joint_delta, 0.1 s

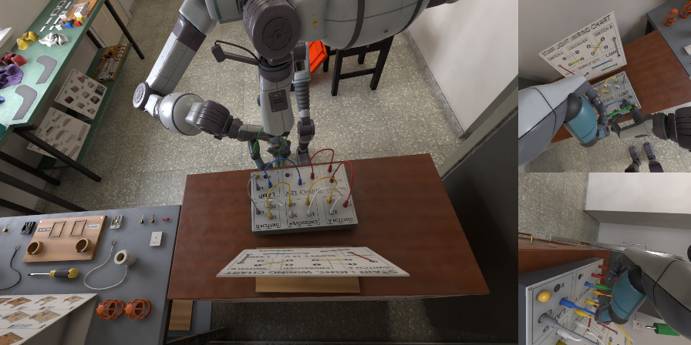R joints 57 50 -39 125 81 -50 -94, 628 -57 136, 74 40 -54, -52 85 -8, 20, tips 24 30 133, 25 86 135, 9 54 92. L joints 133 26 -93 103 100 -91 86, 620 -56 325, -49 -9 -87, -86 -15 50, 0, tips 23 -49 134, 28 -64 136, 9 -56 78. Torso joints 463. Base. Camera 1030 -28 799, -49 -12 -86, 3 99 -16

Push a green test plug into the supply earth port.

R503490495496482501511496t500502500i500495500m500500500 L501500500501500500502500t502491495i502508495m500500500 B500500500
